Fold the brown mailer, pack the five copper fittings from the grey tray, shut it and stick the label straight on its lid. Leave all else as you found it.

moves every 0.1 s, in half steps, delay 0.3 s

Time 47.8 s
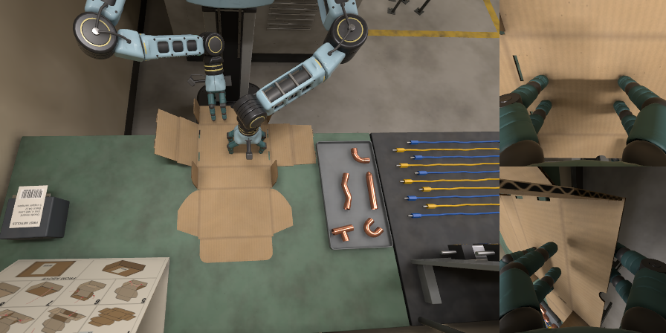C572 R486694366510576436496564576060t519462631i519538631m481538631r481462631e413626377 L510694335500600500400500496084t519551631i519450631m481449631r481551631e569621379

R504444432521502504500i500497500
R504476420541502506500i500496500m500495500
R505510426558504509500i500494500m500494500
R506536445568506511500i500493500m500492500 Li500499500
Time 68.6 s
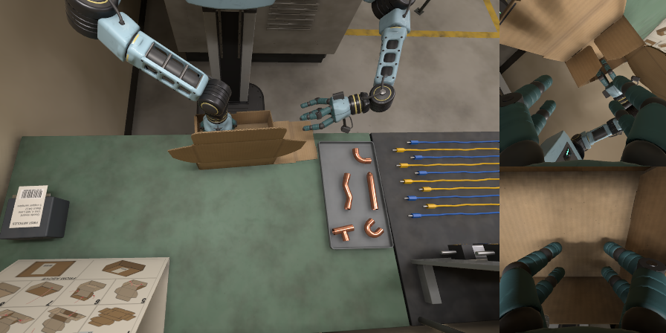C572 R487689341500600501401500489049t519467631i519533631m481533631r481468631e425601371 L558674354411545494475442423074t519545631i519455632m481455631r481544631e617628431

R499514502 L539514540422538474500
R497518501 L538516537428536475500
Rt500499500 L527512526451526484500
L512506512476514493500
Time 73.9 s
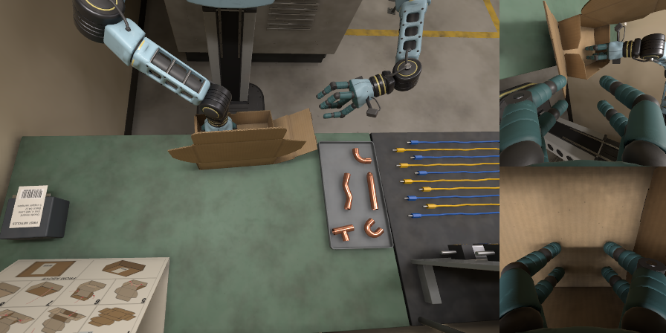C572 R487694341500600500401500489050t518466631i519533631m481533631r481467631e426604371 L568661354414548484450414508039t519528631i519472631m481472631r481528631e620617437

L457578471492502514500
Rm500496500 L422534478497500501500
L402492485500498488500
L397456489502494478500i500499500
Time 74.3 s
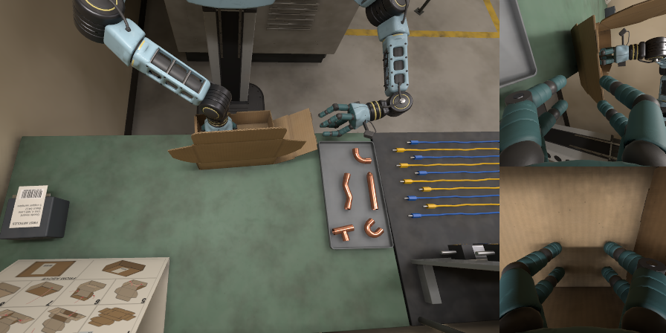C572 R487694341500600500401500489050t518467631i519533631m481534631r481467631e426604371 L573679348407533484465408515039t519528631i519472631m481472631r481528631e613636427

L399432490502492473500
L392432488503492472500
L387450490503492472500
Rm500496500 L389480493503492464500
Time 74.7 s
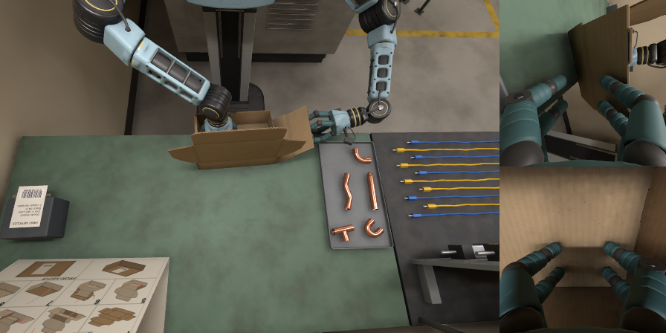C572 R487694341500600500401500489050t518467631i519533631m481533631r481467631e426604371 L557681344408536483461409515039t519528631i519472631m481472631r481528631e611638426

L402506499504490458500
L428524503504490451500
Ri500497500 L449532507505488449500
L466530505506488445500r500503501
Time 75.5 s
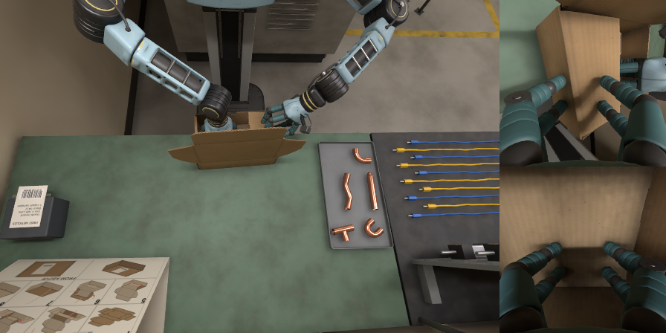C572 R487694341500600500401500489050t518467631i519533631m481533631r481467631e426604371 L529678344439576478421439504040t519528631i519471631m481471631r481528631e609632415

Ri500497501r500497501 L494548494512488446500i500502499
L498536496508492463500m500502499r500497500
L498518499505496480500
Rt501501501 L500508500i500502500m500502499r500496500
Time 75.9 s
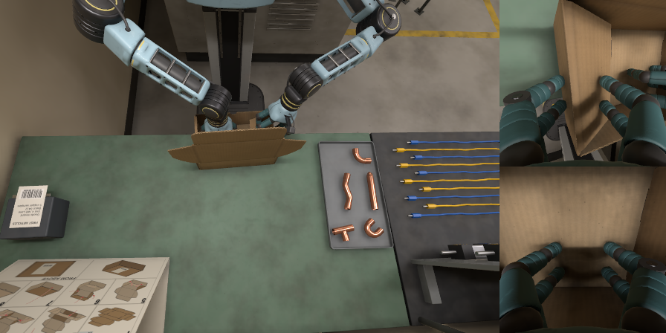C572 R487694341500600500401500489049t518467631i519533631m481533631r481467631e426604371 L527684343471593478405469497041t519528631i519471631m481471631r481531631e601633404

Lr500495500
Rm500497500r500499500
hold
Rt500499500i500498500 Lm500501500r500496500
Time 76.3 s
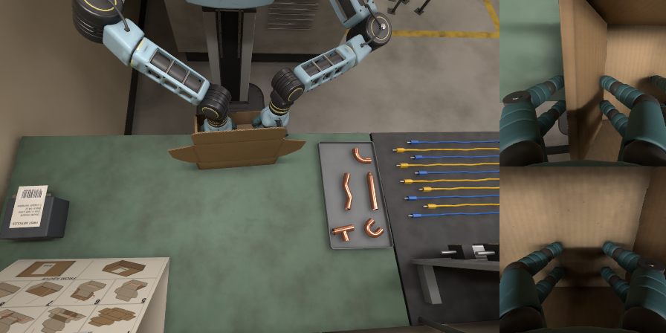C572 R487694341500600500401500489048t519468631i519532631m481532631r481466631e426604371 L527689343487597482401486492040t519528631i519472631m481472631r481531631e595634398

Rm500498500 Lt500495500i500500501m500500501r500498499
Ri500499500 L503504499500498496500i500499500m500499500r500499499
Rt500499500m500499500 L507506500502498489500m500499500
R499518502t500498500 L509508501504498486500t500495499i500510498m500509498r500490498
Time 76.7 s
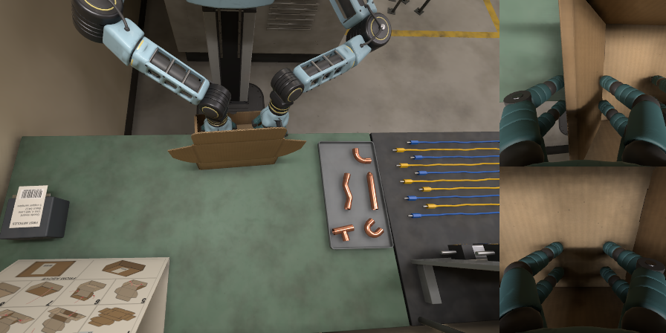C572 R487694341500600499401500489048t519468631i519532631m481532631r481466631e426603371 L527689343487597482401486492040t519528631i519472631m481472631r481529632e595635398

Rm500500501r500500501 L510508499504498486500t500482494i500530489m500529490r500470490
L510510499504498486500t500471486i500544476m500544477r500456477
Ri500500501 L507508500503498488500t500472484i500541473m500541474r500458474
Rm500501501r500500501 L503506499502498489500t500477487i500538475r500464477
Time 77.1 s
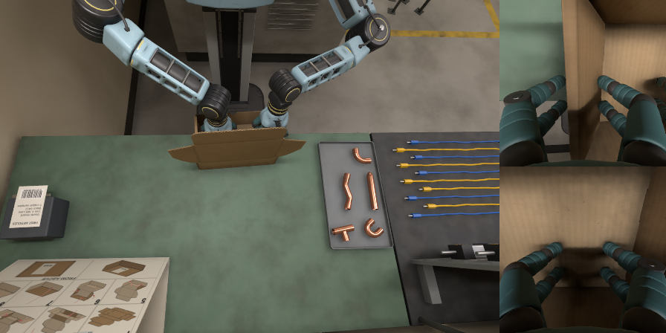C572 R487694341500600500401500489048t519468631i519532631m481531631r481466631e426604371 L528689343492598482401491491035t519524631i519473631m481472631r481528631e594634397

Rt500498501 Lt500481491i500535476m500535476r500470480
Rt500497501 Lr500470479
R496510502 L496500500
R495462504 Lt500480489i500535474m500535475r500469478
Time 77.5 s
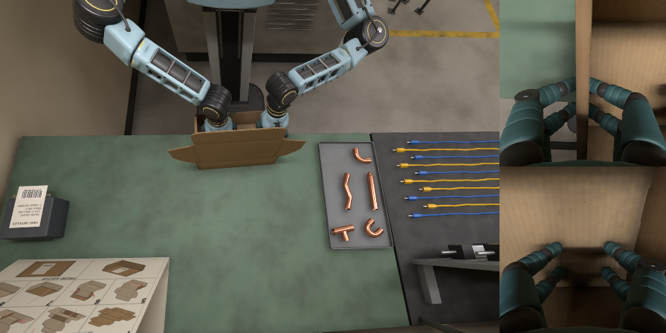C572 R487694341500600500401500489049t519468631i519534631m481533631r481468631e426604371 L530691343500599484401499489003t519508624i519489626m481489626r481508625e592634395

R493406507500502500500
R485360509497514498500t500500499e456418518
R476358516496530495500t500501499i500500499m500500499r500501499e448418524
R467392515495552492500t500502499i500501499e443436528
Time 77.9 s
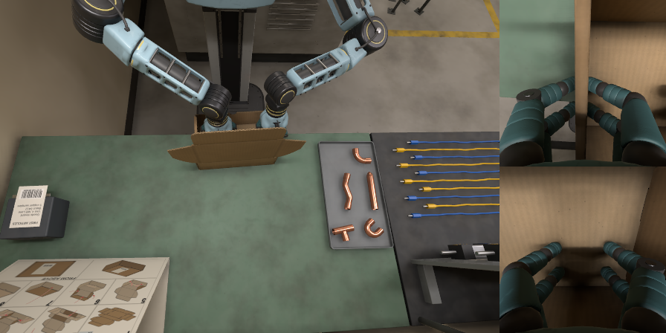C572 R487693341500600500401500489050t519466632i519533632m481533632r481467632e426603371 L530691343501599484401500489002t519508626i519490627m481489627r481508626e591634395

R459434513493570489500t500501500e442454530
R455462508491582488500e443472528
R454472507491586488500e447476529
R456476506489586487500e452478529
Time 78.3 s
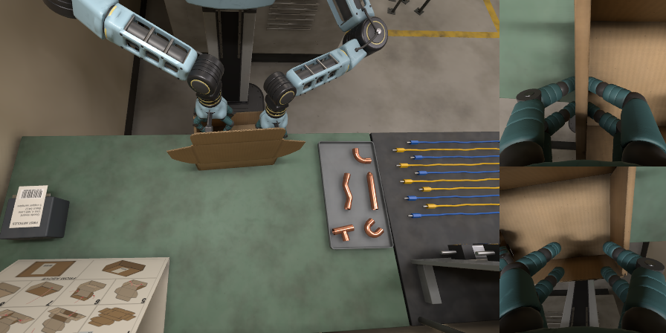C572 R484670343503600497400503506050t519466631i519532631m481533631r481467631e416589375 L530691342501599484401500489002t519508626i519490627m481489628r481508626e591634395

R458478507489584487500e458478531
R458480507489584487500e461480530
R458480507489586487500e466482529
R458478507489586487500e469482528
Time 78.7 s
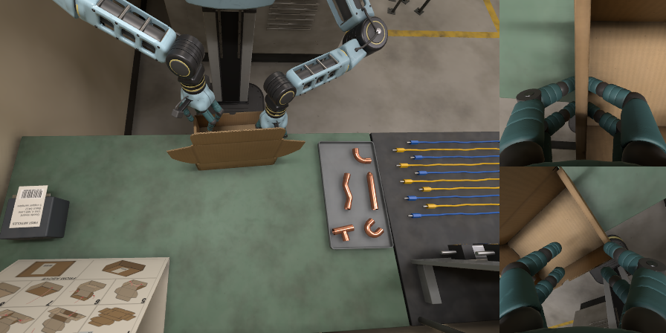C572 R476663344507599487417513554050t519467631i519533631m481533631r481467631e406584381 L530691342501599484401500489002t519508626i519489627m481489628r481508626e591634395

R458480507489586487500e473484526
R457478505489584487500e475486525
R454478498488580486500
R438472474481558486500e453512535
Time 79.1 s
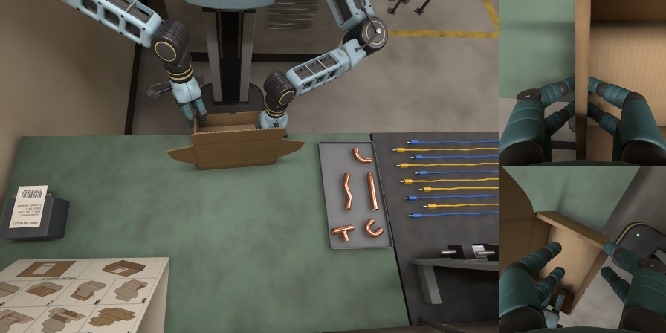C572 R468660344506597476458524587050t519467631i519533631m481533631r481467631e399580386 L530691342501599484401500489002t519508626i519489627m481489628r481508626e591634395

R424468449475528487500e431534547
R422470429471484494500e424554552
R431476421471446501500e432562550
R441480417473424507500
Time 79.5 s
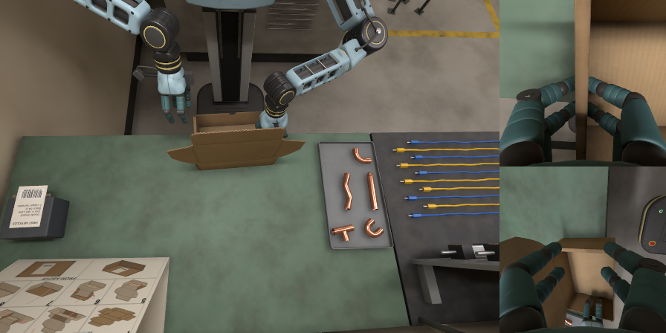C572 R459655343502594466506534594050t519467631i519533631m481533631r481467631e392579392 L530691342501599484401500489002t519508626i519490627m481489628r481508626e591634395

R447482421474422508500
R463486445482446506500
R482492472489472503500
hold
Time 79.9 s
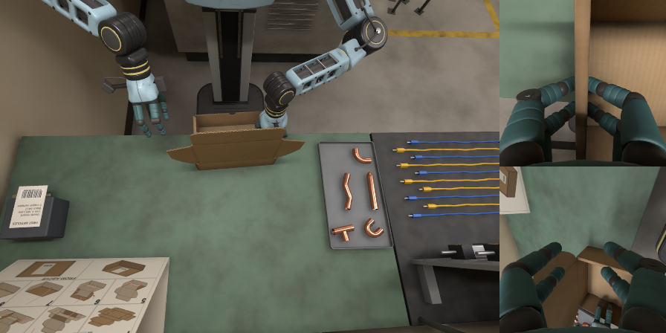C572 R447651329514587453486549586050t519467631i519533631m481533631r481467631e380589401 L530691342502599484401500489002t519508626i519489627m481489628r481508626e591634395

R502498501497498501500
hold
hold
B506502500
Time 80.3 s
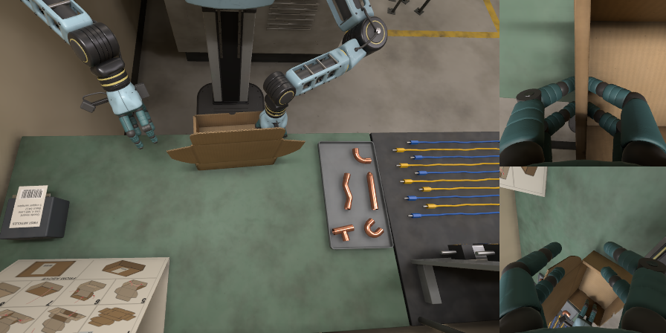C572 R442649322523584451465554576050t519467631i519533631m481533631r481467631e377592404 L530691342502599484401500489002t519508626i519489627m481489628r481508626e591634395

B517504500
R502502497 B528507499
B537510499
B544512499
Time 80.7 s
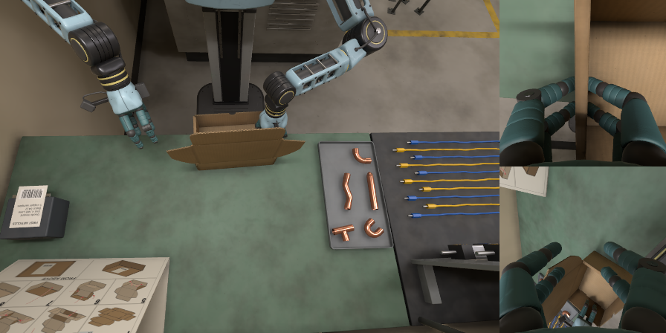C572 R442648322523584450465555576050t519467631i519533631m481533631r481467631e378592403 L530691342502599484401500489002t519508626i519490627m481489628r481508626e592634394

B547512499
B547512499
B544512499
B539510499
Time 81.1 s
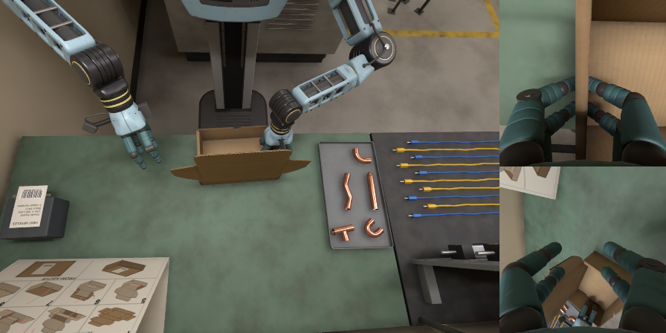C572 R447649306523584450465555576050t519467631i519533631m481533631r481467631e382592388 L534691326501599484401500490002t519508626i519490627m481489628r481508626e596634379

B530508499
B519505500
B508502500
hold
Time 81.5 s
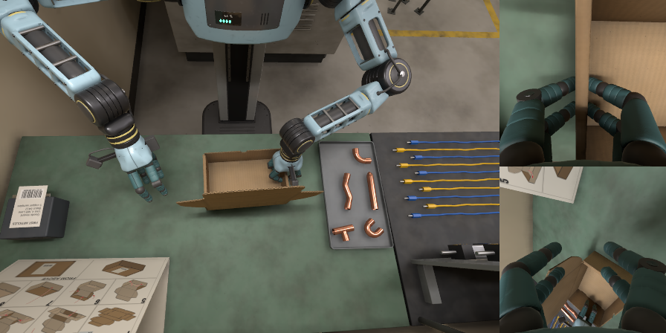C572 R452649287523584450465555576050t519467631i519533631m481533631r481467631e388592370 L540691307501599484400500490002t519508626i519490627m481489628r481508626e602634359

hold
Lt500480487i500535474r500468476
hold
hold
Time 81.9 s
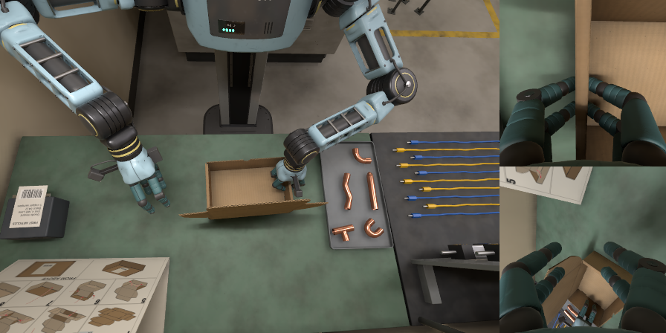C572 R454649282523584450465555576050t519467631i519533631m481533631r481467631e389592365 L541691302501599484401500490002t519508626i519490627m481489628r481508626e604634354

hold
hold
L502500501t500489495i500520490m500520490r500482490
Lt500501500i500501500m500501500r500501500
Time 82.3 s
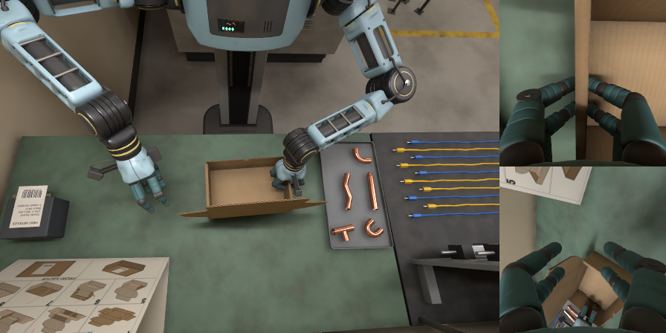C572 R453649282523584450465555576050t519467631i519533631m481533631r481467631e389592365 L541691302501599484400500490002t519508626i519489628m481489628r481508626e603634354

Lt500502500i500498500m500498500r500502500
L502500501t500504500i500496500m500496500r500504500
Lt500508502i500492501m500492501r500508502
Lt500513504i500488502m500488502r500513504
Lt500512504i500490502m500490502r500512504
hold
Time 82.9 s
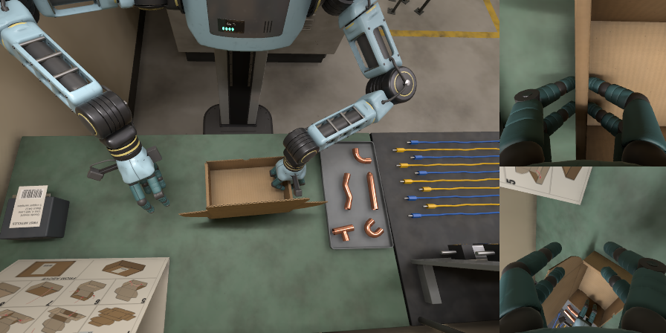C572 R453649282523584450465555576050t519467631i519533631m481533631r481467631e389592365 L541691302501599484400500490009t519512626i519486628m481486628r481511627e603634354

Li500497501m500497501r500505501
hold
Li500499501
hold
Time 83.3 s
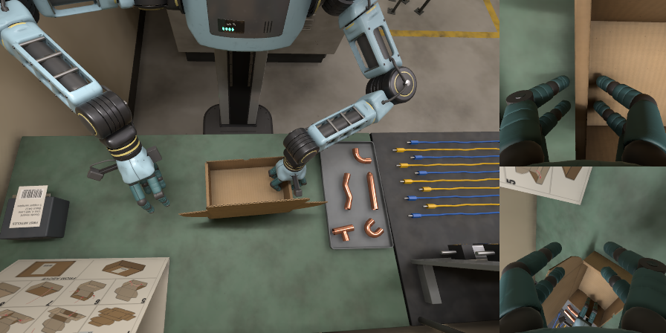C572 R453649282523584450465555576050t519467631i519533631m481533631r481467631e389592365 L541691302501599484400500490032t519524631i519476630m481476630r481523631e603634354

L501486503
L501464503503500499500
L502444501
L502434501507500500500
L502430501511500502500
L502430501515500502500
